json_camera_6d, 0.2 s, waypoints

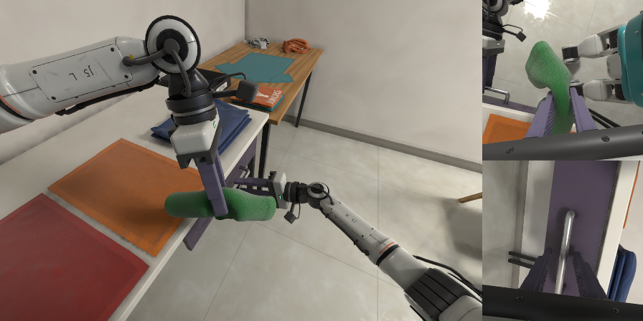R -3 91 686, -88 -4 48, -28 -76 -58, 42. L -39 78 371, 17 86 48, 0 49 -87, 28. Base. Head 0 46. Camera 1284, 0 -70 -72
{"right": {"position": [-0.003, 0.091, 0.686], "rotation": [-0.389, 0.645, -0.657, -0.280, -0.763, -0.583], "gripper": 0.042}, "left": {"position": [-0.039, 0.078, 0.371], "rotation": [0.985, -0.151, -0.082, 0.002, 0.490, -0.872], "gripper": 0.028}, "base": [0.000, 0.000, 0.000], "head": [0.001, 0.799]}

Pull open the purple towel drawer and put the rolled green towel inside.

{"right": {"position": [-0.008, 0.091, 0.689], "rotation": [-0.391, 0.645, -0.657, -0.281, -0.763, -0.582], "gripper": 0.042}, "left": {"position": [-0.038, 0.078, 0.371], "rotation": [0.985, -0.152, -0.082, 0.003, 0.490, -0.872], "gripper": 0.028}, "base": [0.000, 0.000, 0.000], "head": [0.001, 0.798]}
